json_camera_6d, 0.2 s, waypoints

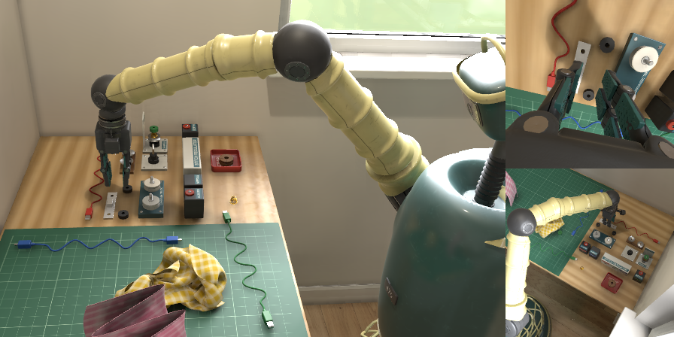R -348 17 1375, -7 84 54, 99 -1 13, 32. Base. Camera 877, 7 -84 -54
{"arm": {"position": [-0.348, 0.017, 1.375], "rotation": [-0.113, -0.549, 0.828, 0.991, -0.005, 0.131], "gripper": 0.032}, "base": [0.000, 0.000, 0.000]}

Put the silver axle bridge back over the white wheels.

{"arm": {"position": [-0.364, 0.037, 1.370], "rotation": [-0.112, -0.546, 0.830, 0.991, 0.001, 0.134], "gripper": 0.031}, "base": [0.000, 0.000, 0.000]}
